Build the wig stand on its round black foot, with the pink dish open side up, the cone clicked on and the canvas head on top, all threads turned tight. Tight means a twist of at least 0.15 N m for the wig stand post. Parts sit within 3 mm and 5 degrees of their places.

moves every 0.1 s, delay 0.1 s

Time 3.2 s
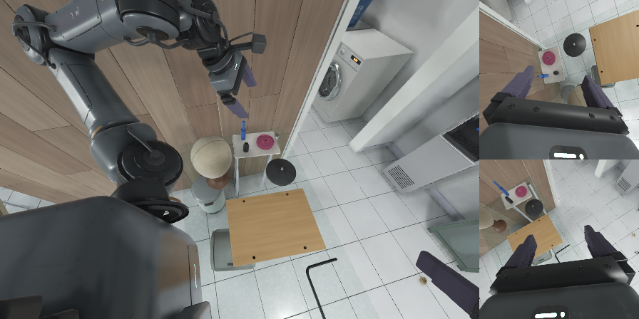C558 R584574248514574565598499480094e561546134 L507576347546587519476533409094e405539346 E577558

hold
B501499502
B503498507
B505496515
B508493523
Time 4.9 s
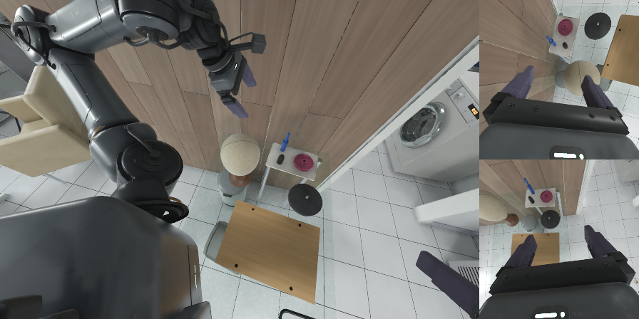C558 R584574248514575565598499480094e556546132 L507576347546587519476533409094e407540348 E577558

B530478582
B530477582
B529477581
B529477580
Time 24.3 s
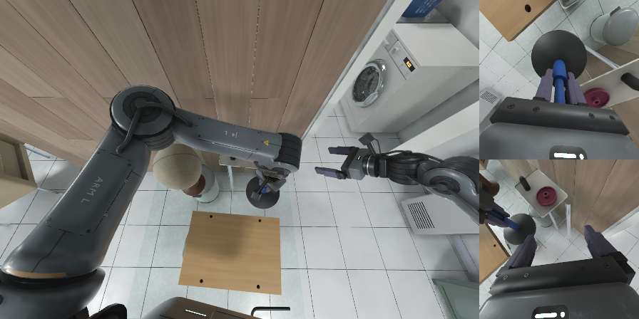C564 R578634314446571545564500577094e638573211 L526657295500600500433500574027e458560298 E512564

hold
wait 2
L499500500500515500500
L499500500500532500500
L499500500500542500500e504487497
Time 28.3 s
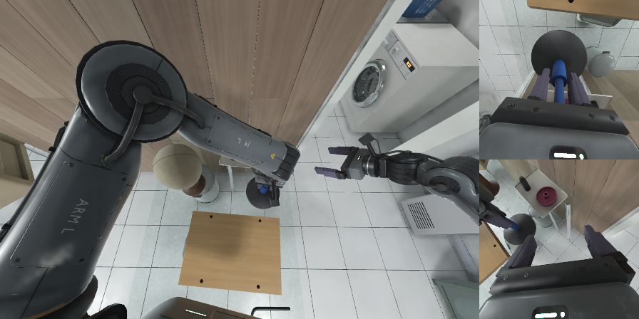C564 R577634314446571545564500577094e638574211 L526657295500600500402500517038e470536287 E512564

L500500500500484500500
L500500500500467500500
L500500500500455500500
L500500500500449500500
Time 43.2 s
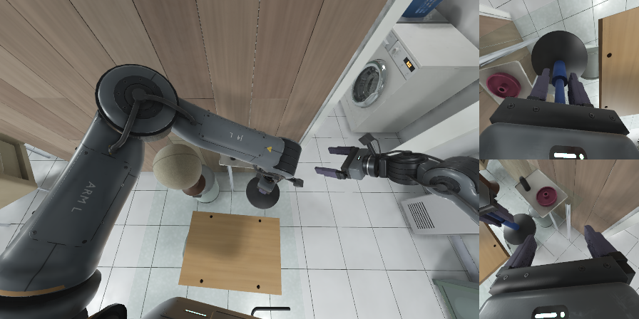C564 R577634314446571545564500577094e638574211 L526658295500600500477500403038e462550295 E512564

L500500500500448500500
L501500500500448500500
L501500500500448500500
L500500500500449500500e498511502
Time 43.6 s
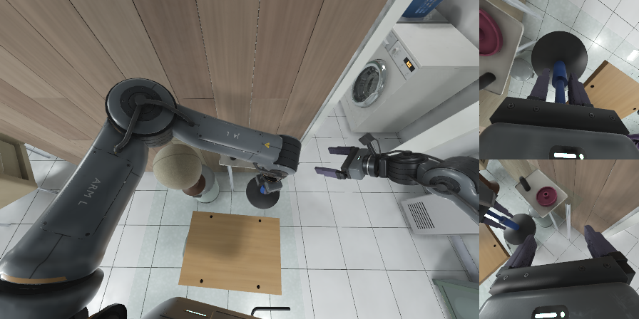C564 R577634314446571545564500577094e638574211 L526658295500600500545500410038e459558298 E512564

L500500500500449500500
L500500500500449500500e498503501
L500500500500448500500
L500500500500448501500e500499500
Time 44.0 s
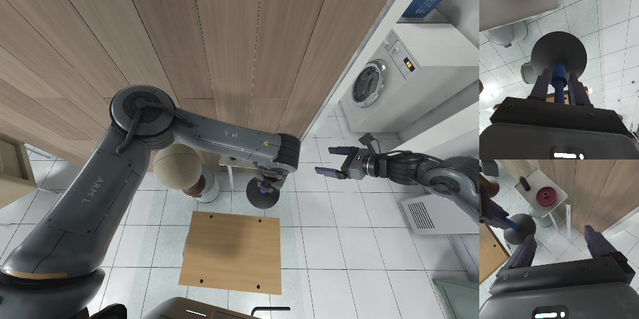C564 R577634314446571545564500577094e638573211 L526658295500600500598500478038e458560298 E512564

L500501499500448500500e500499500
L500499500500449500500e502498499
L499500500500448500500e500501500
L500500500500448500500e502498499
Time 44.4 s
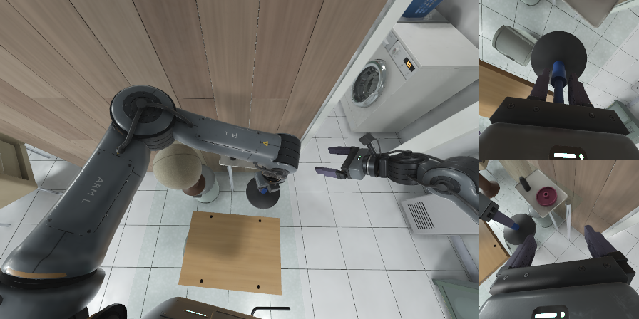C564 R578634314446571545564500577094e638573211 L526658295500600500589500545038e458560298 E512564

L500500499500449500500
L500500500500449500500e500499500
L500501500500448500500e500499500
L501499501500448500500e502498499
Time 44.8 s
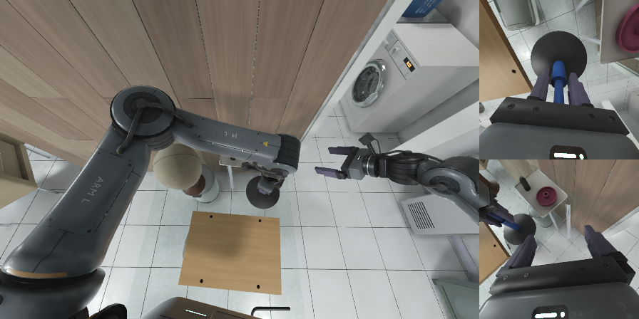C564 R577634314446571545564500577094e638573211 L526658295500600500531499595038e459560298 E512564

L500500500499448500500e500502500
L500500500500448500500e500499500
L500500500500450500481e500500500
L500500500500455500500
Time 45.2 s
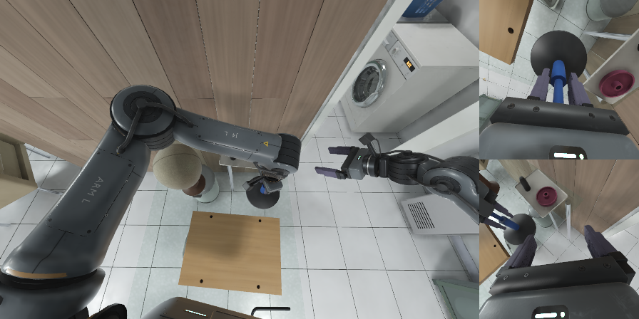C564 R578634314446571545564500577094e638574211 L526658295500600500447500585038e459560298 E512564

L499500500500463500500
L500500500500479500500
L500500500500493500500
hold
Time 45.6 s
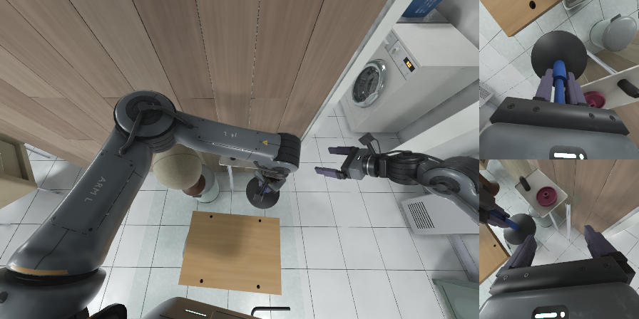C564 R577634314446571545564500577094e638573211 L526658295500600500426500568027e458563299 E512564

hold
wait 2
L500500501500516500500
L500501501500533500500e503488498
L500501501500543500500
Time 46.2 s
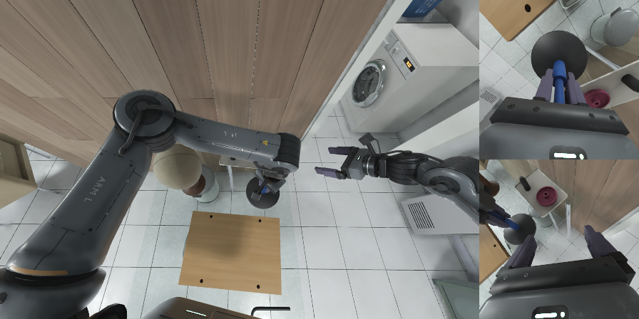C564 R577634314446571545564500577094e638573211 L526658295500600500445500583027e458560298 E512564

L500501501500549500500
L500501501500553500500
L500501501500553500500e508484495
L500501501500553500500
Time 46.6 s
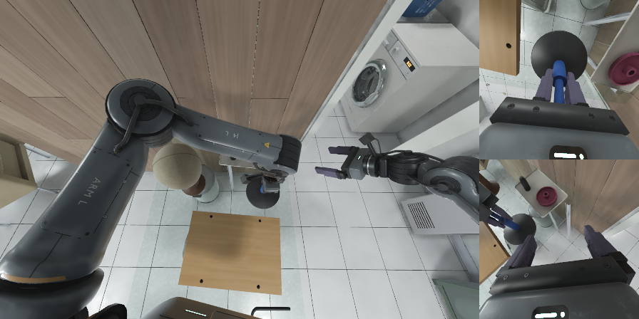C564 R577634314446571545564500577094e638574211 L526658295500600500528500596027e460554297 E512564

L500501501500554500500
L500501501500554500500
L500501501500553500500e510483492
L500501501500553500500
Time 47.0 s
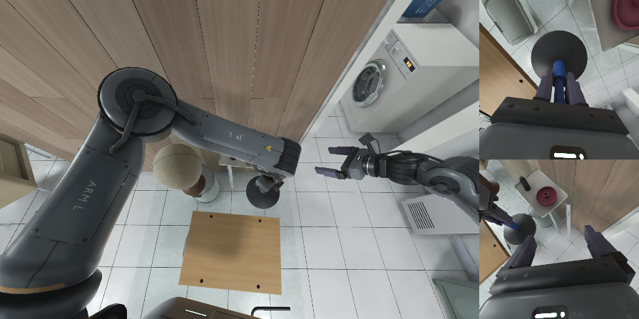C564 R577634314446571545564500577094e638574211 L526658295500600500584500555027e463548294 E512564

L500502501500553500500
L500502501500553500500
L500502502500554500500e506493495
L500502502500554500500e502499499
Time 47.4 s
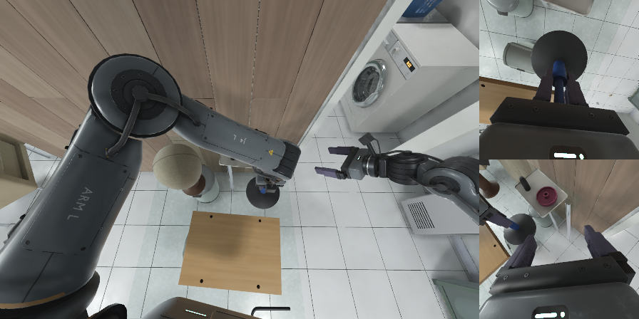C564 R577634314446571545564500577094e638573211 L526658295500600500597500478027e466542291 E512564

L500502501500553500500e501501500
L501502501500553500500e499502501
L501502501500554500500e501502500
L501502501500553500500e501501500
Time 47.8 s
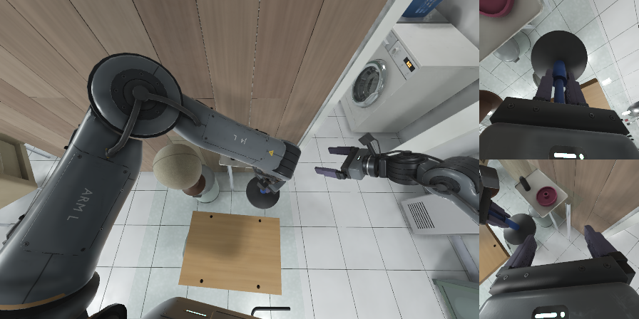C564 R577634314446571545564500577094e638574211 L526658295500600500542500409027e467542291 E512564

L501502501500553500500e501501500
L501502501500554500500e500503501
L501503501500553500500e499502501
L501503501500553500500e501501500
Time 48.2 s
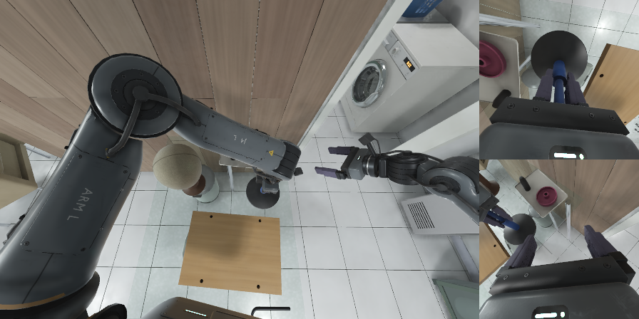C564 R577634314446571545564500577094e638573211 L526658295500600500474500403027e466543291 E512564

L501503501500553500500e501501500
L501503501500547500500e501501500
L501503501500538500500e501502500
L500503501500524500500
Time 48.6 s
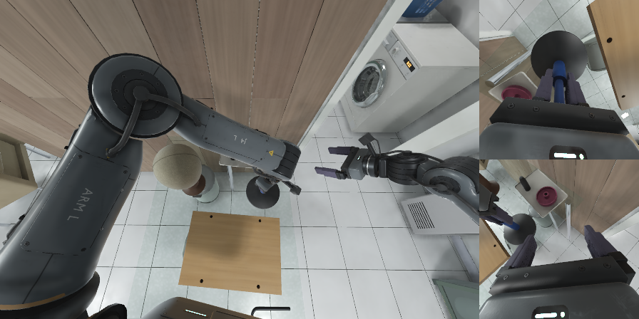C564 R577634314446571545564500577094e638573211 L526658295500600500420500440027e466543291 E512564

hold
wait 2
L500502501500503500515
hold
hold
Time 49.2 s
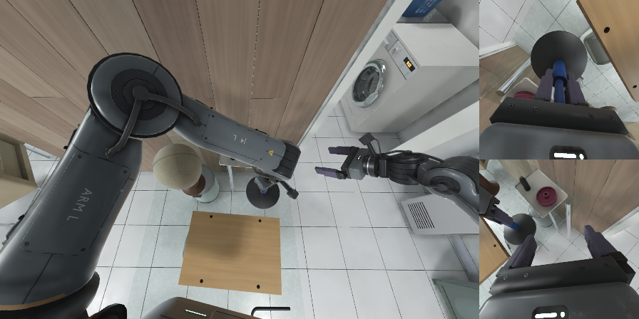C564 R577634314446571545564500577094e638573211 L526658295500600500416500446027e466542291 E512564

L501502500500503500500
hold
hold
R497501501 L500497500500501500540
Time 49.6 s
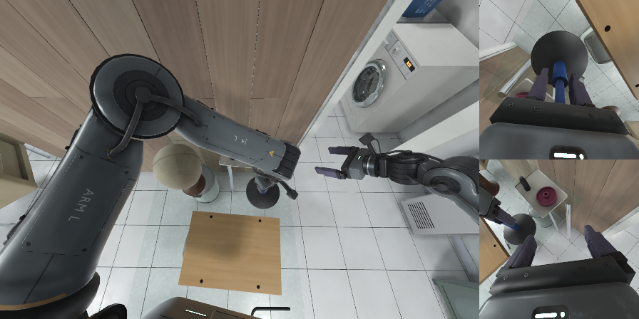C564 R577634314446571545564500577094e638573211 L526659295500600500414500448042e467543291 E512564

R493503503499501500500 L500491500500500500540
R486506506499503500460 L498483502499500499532
R478510510500505500460 L497475504499500498500
R470514514500506500460 L493472510497499496500
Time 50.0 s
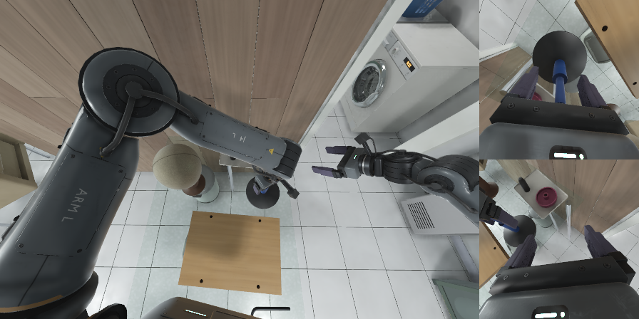C564 R573636316447571546566500575094e636575215 L526653295501600499414501449082e463538291 E512564

R463517517499508499500 L487474517495498493500
R459519518499509499500 L481481526493498490500
R459520519499509499466 L476491532491497488500
R460520519499509499500 L472499536489496487500
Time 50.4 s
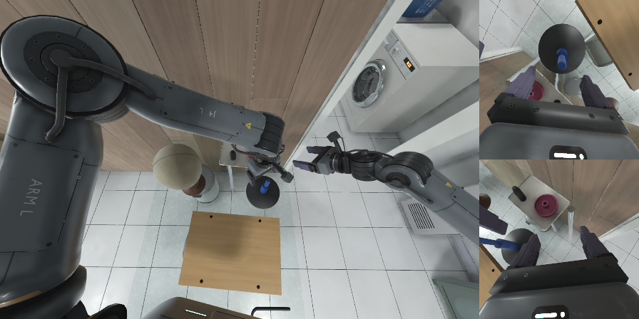C564 R554645324455573552576501565057e630581230 L518643306516598490417508445088e443536295 E512564

R460520520499509499500 L469503537489496486500
R460521519499509498500e472513538 L467505536489495486500
R460520519498509498500e468510539 L466506535489494487500
R463517518498508499500 L467506532490494488500
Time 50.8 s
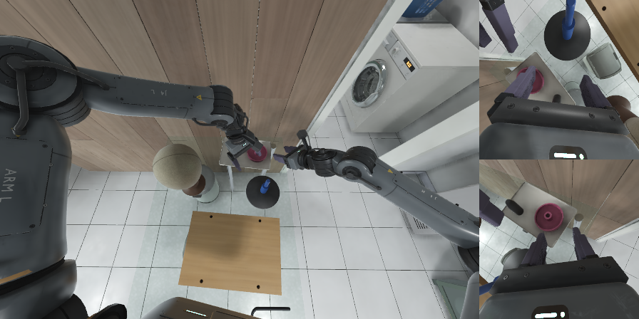C564 R539653332463574555583500556052e618587246 L506645320534591477423513438088e422545298 E512564

R469515515499507499500 L471506527492495490500
R476512510499506498500 L477506521494496492500
R485507507499504499500 L485504514496497495500
R492503505 L492502507497498497500
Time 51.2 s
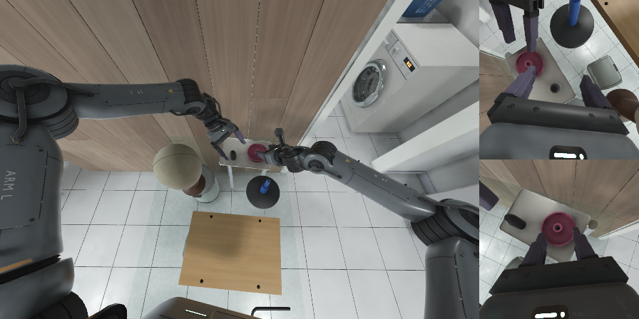C564 R526659338470576557588500547052e607591256 L494647331549582470429516431088e413553298 E512564

L498500502
hold
hold
hold
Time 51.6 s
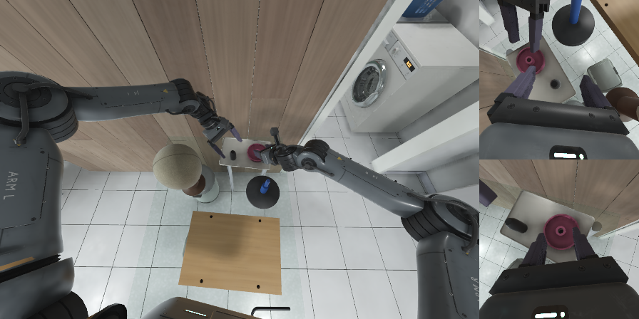C564 R525660339470576557589500546052e606591256 L492647333550581469430517430088e413553298 E512564

R499505502
R497511506
R495519510
R493525513
